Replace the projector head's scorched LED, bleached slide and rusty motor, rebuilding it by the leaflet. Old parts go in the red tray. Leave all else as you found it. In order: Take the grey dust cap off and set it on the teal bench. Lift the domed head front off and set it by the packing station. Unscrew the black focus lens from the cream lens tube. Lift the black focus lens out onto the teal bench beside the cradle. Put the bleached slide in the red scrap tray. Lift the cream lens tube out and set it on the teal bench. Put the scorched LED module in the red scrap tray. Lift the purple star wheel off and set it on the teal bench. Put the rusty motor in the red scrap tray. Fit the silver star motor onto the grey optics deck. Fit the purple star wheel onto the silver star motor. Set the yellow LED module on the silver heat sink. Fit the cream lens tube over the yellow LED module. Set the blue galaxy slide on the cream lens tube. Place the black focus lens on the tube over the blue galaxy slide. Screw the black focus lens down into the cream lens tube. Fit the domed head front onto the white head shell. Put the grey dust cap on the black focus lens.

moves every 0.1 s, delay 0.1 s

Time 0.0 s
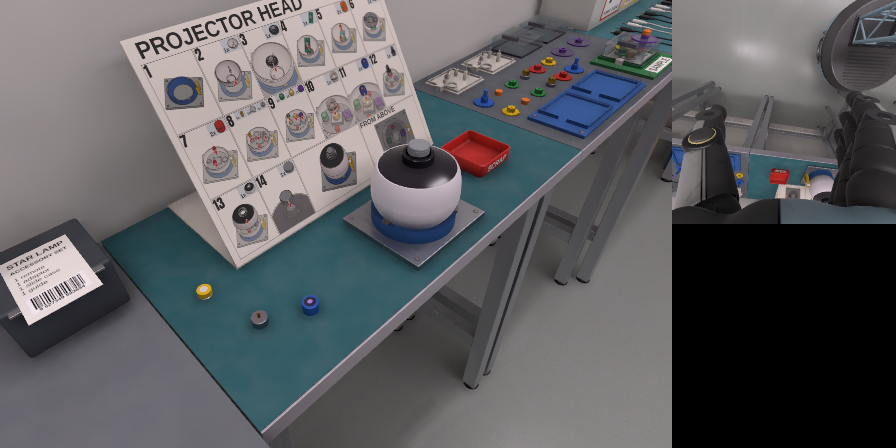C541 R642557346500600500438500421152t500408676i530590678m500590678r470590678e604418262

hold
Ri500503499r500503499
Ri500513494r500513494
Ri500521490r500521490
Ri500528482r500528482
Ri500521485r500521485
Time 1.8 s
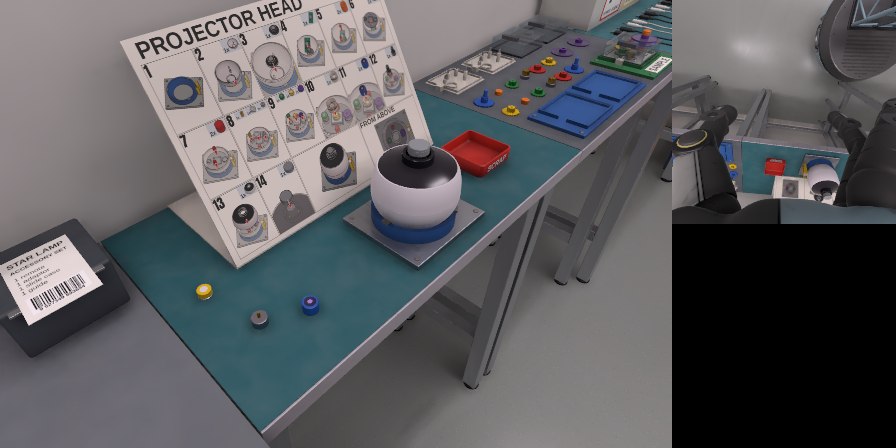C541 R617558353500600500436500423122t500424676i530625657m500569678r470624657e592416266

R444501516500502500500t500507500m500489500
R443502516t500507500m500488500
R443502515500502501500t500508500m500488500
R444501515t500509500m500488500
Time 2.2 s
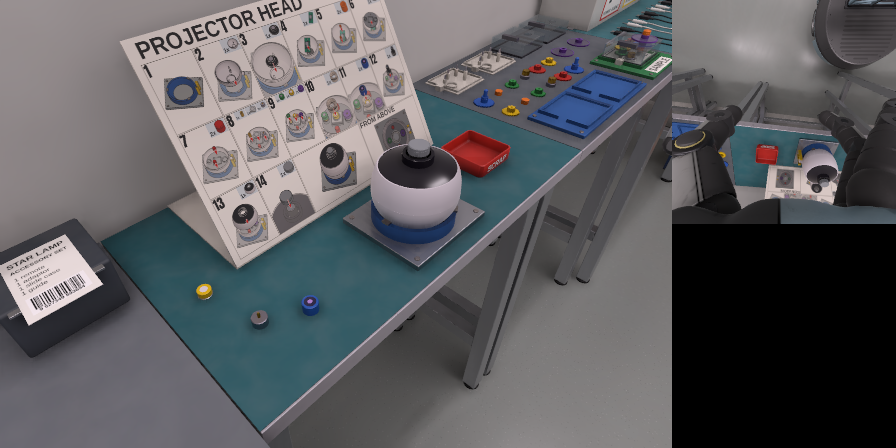C541 R593559359500600500434500425101t500432676i530625657m500556678r470625657e585416269

R444501516500502501500t500509500m500488498
R444502516500502500500t500509500m500488492
R444503515t500509500m500488488
R444502515500501500500t500510500m500489485
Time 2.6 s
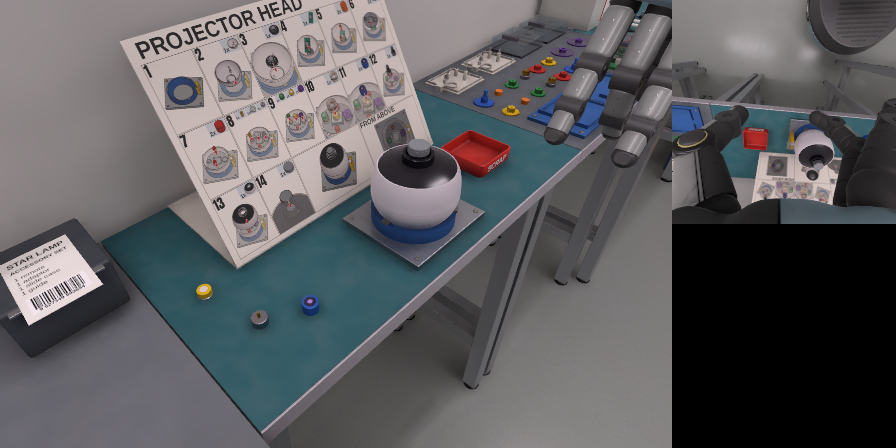C541 R570559365501600500432500427076t500441676i530625657m500541671r470625657e578417275

R444502516500502501500t500510500m500490489
R444503516t500509497m500490494
R444504516501502501500t500510492m500497498
R443504515501502500500t500511487m500497499
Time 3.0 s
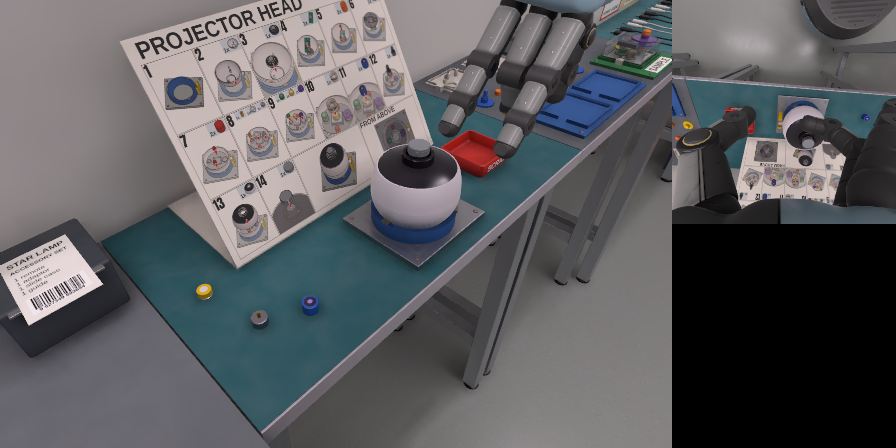C541 R547561371500600500430500429054t500452674i530625657m500529660r470625657e572420283

R445505515t500511484m500497500
R449506514500501500500t500511488m500497500
R461506511t500509493
R474507507500501501500t500507498
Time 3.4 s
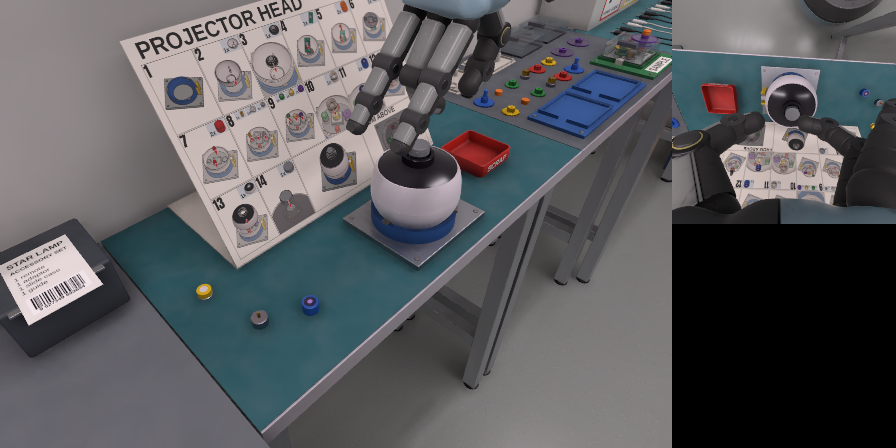C541 R526563376501600500428500430037t500466658i530625657m500527660r470625657e564424292

R488505503t500498504i500499500m500494498r500499500
Rt500506501i500497503m500481491r500497503
R499500500t500496500i500501499m500501500r500501499
Rt500501498m500505502
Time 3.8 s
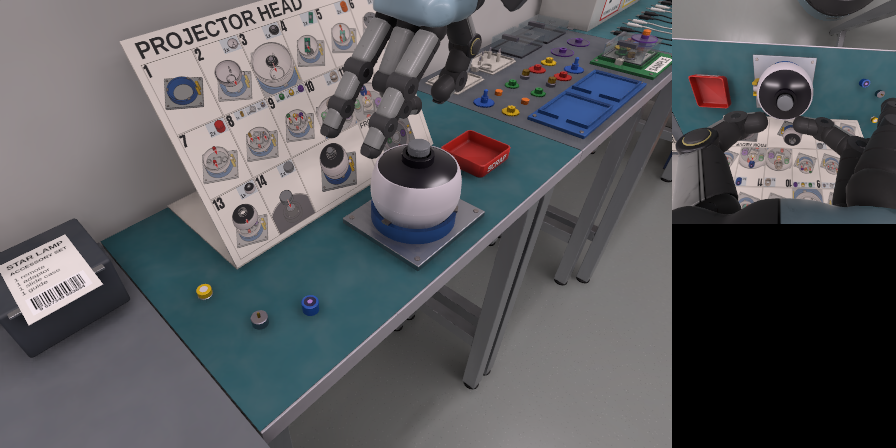C541 R523564377500600500428500431023t500470659i530623658m500516655r470623658e562425293

R500500500t500501498m500509504
Rt500503500m500505502
Rt500503500
R500502500
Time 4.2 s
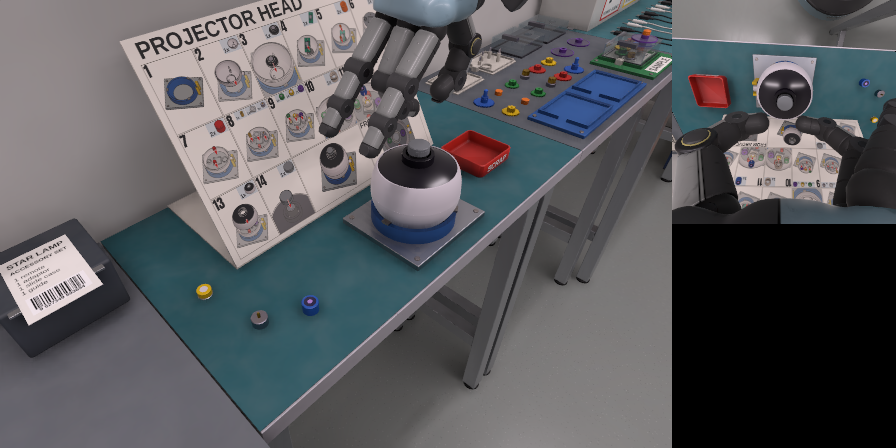C541 R523564377500600500428500431032t500470658i530625657m500526660r470625657e562425293

R499507500
R499515499
R499522499e501508511
R499523499e501509512
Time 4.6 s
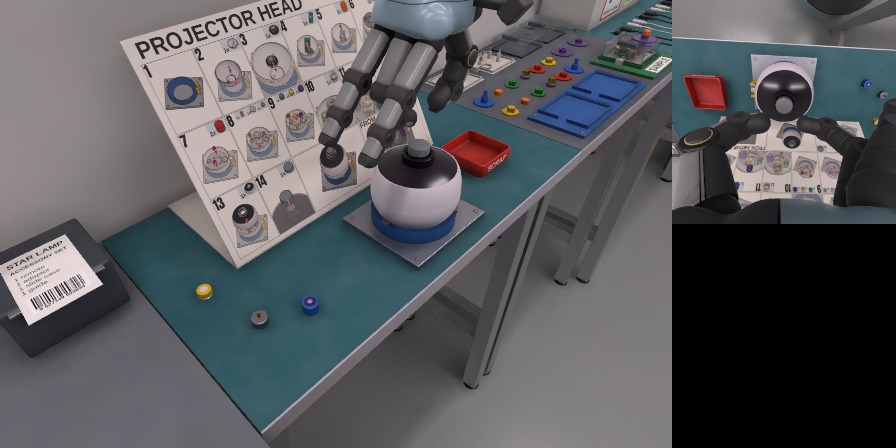C541 R523570377500600500428500431032t500471658i530625657m500526660r470625657e562427296

R499522499e500508511
R499516499501501500500e498505508
R500511499
R500506500t500504500m500496500
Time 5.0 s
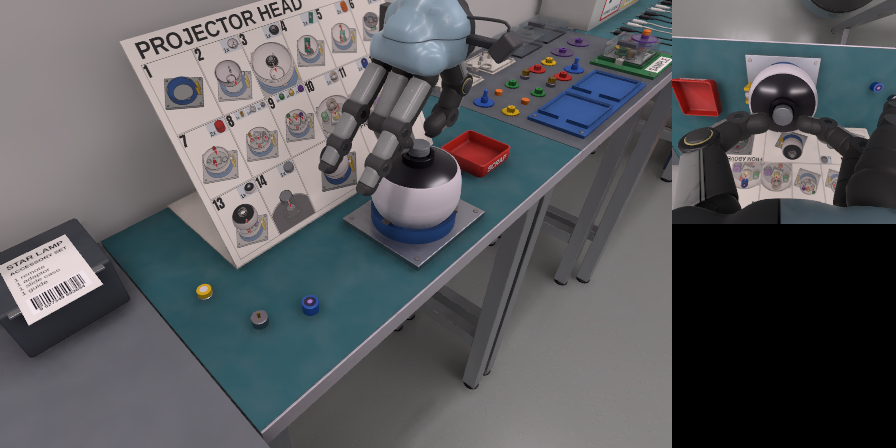C541 R522577377500600500427500431032t500471658i530625657m500526660r470625657e562430300

R500503500500499500500t500505500m500495500
Rm500495500
Rt500504500m500495500
Rt500503500m500495500
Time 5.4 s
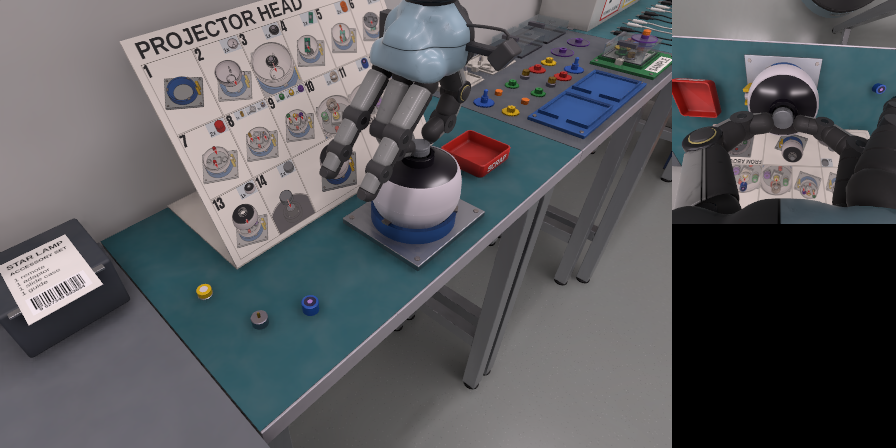C541 R522578377500600500428500431022t500476658i530625657m500521660r470625657e562430300

Rt500503500m500495500
Rt500502498i500498501m500494497r500498501
Rt500509494i500495505m500483490r500495505
Rt500516490i500493506m500474483r500493506
Rt500518489i500492506m500473482r500492506
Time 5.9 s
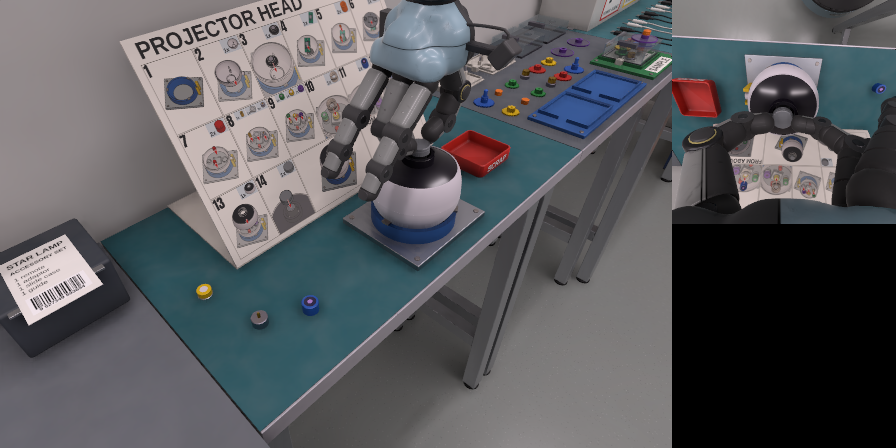C541 R522578377500600500428500431019t500476658i530621660m500519660r470621660e562430300

Rt500519490i500492506m500472483r500492506
R500499500t500517491i500492506m500475485r500492506
R500497500t500514493i500492505m500478488r500492505
R500495500t500513493i500492505m500479489r500492505
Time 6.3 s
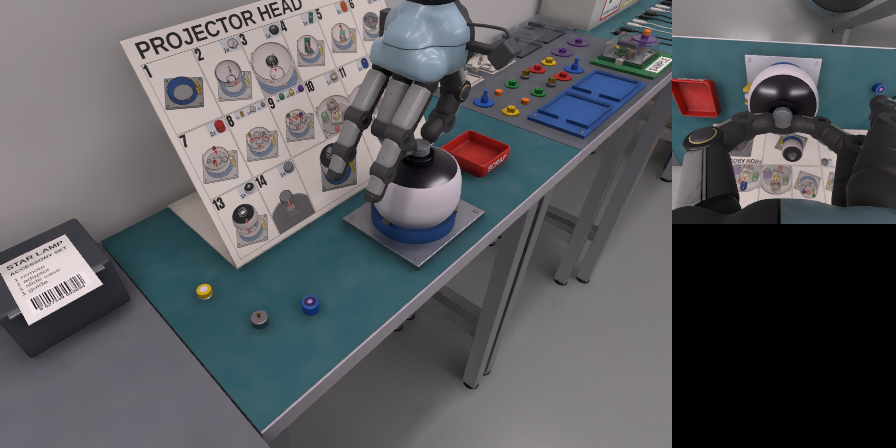C541 R522577377500600500428500431019t500477658i530611667m500519660r470611667e562430300

R500492500t500510494i500493504m500483491r500493504
R500490499t500508496m500486493
R500489499t500506497i500501500m500490495r500501500
R500491500t500503498i500504497m500494497r500504497
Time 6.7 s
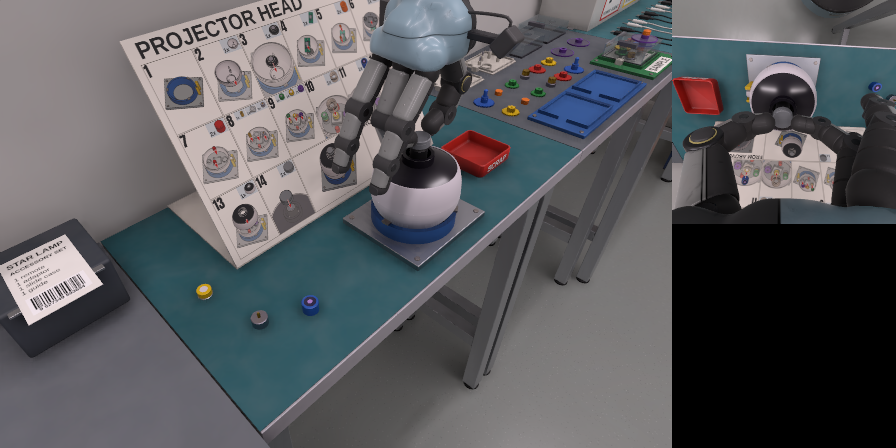C541 R522574376500600500428500431019t500477658i530606671m500519661r470606671e562428298

Ri500507495r500507495
Ri500507495r500507495
Rt500503499i500507496r500507496
Ri500505497r500505497
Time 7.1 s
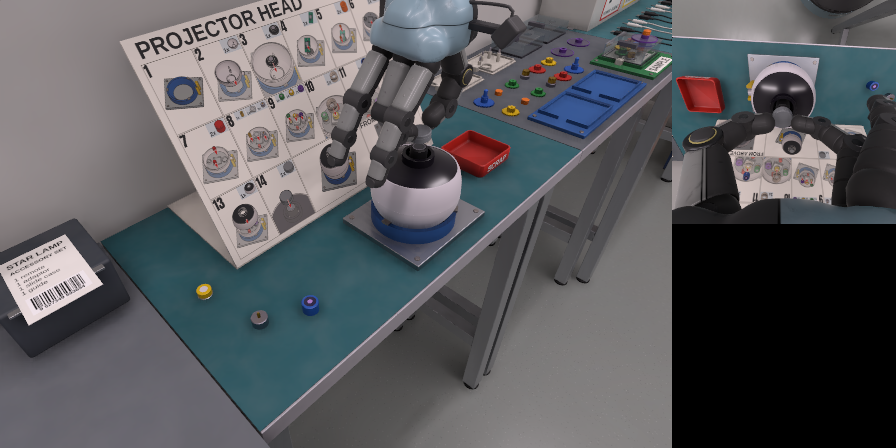C541 R522572377500600500428500431019t500477658i530614665m500519661r470614665e562428298

R501497500
R502493500
R507491500
R514494501500499500500
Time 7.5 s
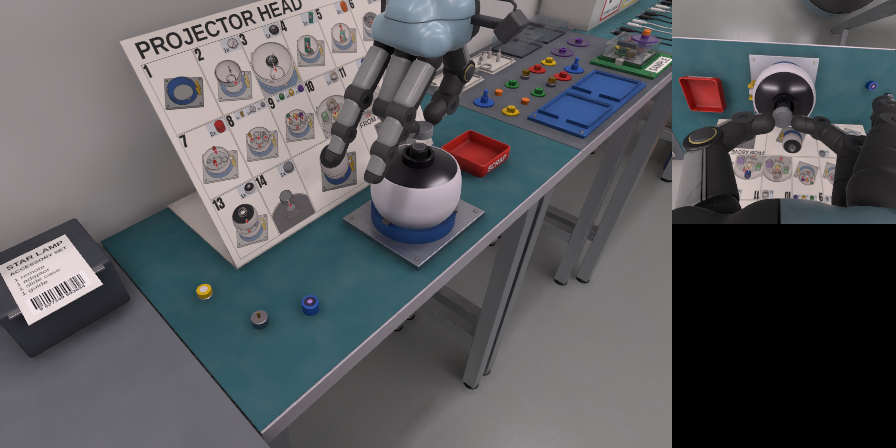C541 R523570377500600500428500431019t500477658i530616664m500519661r470616664e563427296

R522499503500495500500i500499501r500499501
R529503506499491500500
R535507509499486500500
R541511512500483500500i500499501r500499501
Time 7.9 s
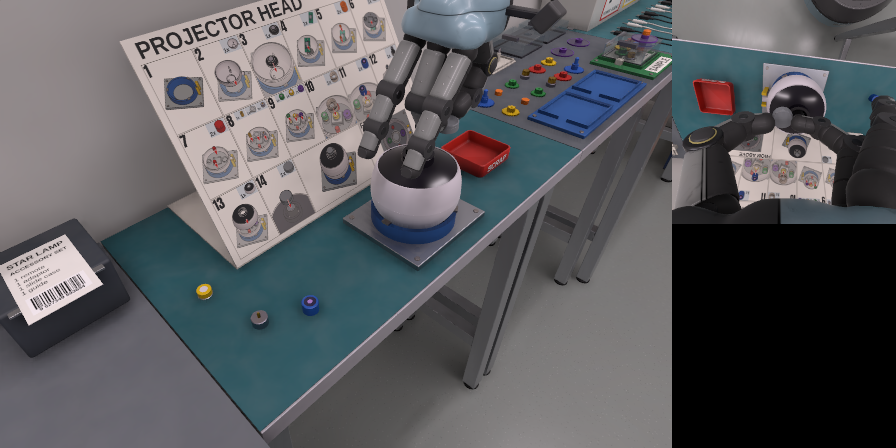C541 R534571379500600500437500423019t500477658i530615665m500519661r470615665e569428297

R545515515500481500500i500499501r500499501
R545516517500480500500
R543518520500480500500i500500499r500500499
R541520522501480500500i500501499r500501499
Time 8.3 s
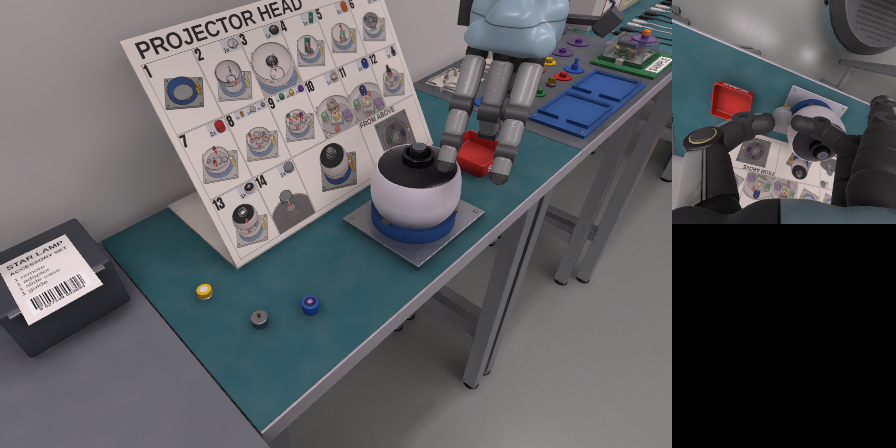C541 R552578386500600499461499408019t500477658i530614666m500519661r470614666e581434302

R538521524501480500500i500501499r500501499
R536523525500480500500i500499501r500499501
R534526527500481500500
R531529528501481500500
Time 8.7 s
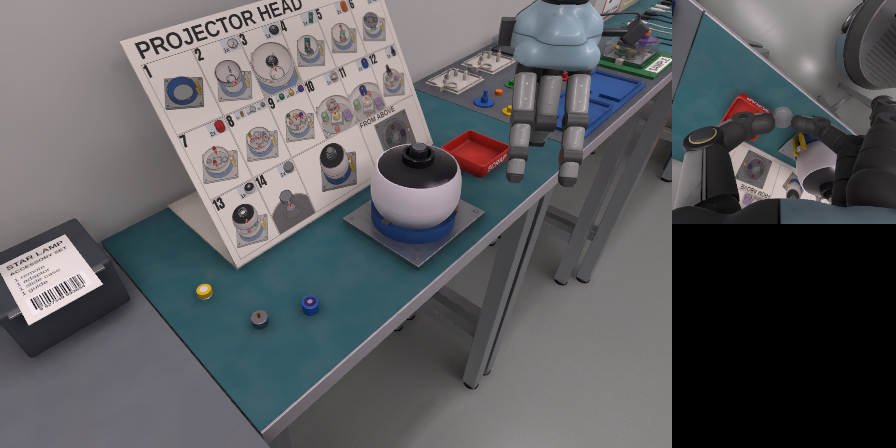C541 R568587397499600499489499401019t500477658i530614665m500519661r470614665e593444311

R525531526501481499500
R519533522501482499500e527537520
R512530515501486500500e528534515
R507522508501491500500e522525509
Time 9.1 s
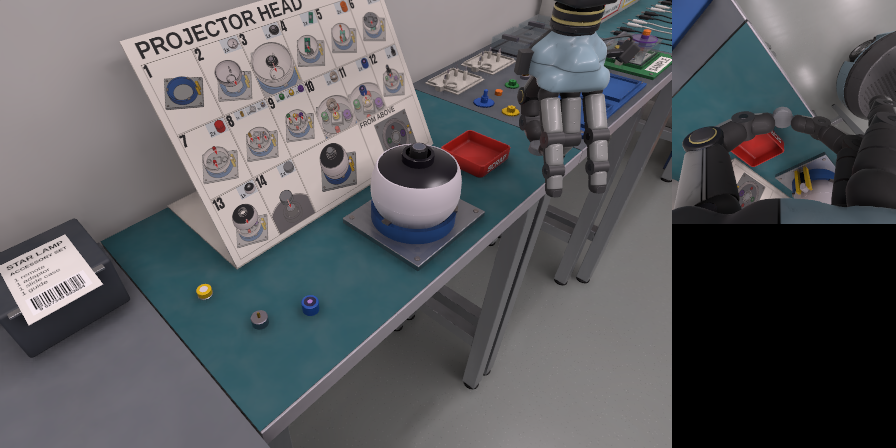C541 R575599406500600499511499401019t500477658i530613666m500519661r470613666e600455318

R500511503501495500500
R498504500
hold
hold
